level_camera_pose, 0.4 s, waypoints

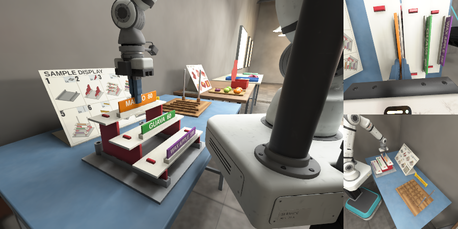R -109 113 476, 2 100 3, 85 0 -52, 4. Base. Camera 1100, 0 32 95, 100 -1 0
R473528369502600503585500448004 B500500500

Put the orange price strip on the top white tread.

R473531369500600501585501448000
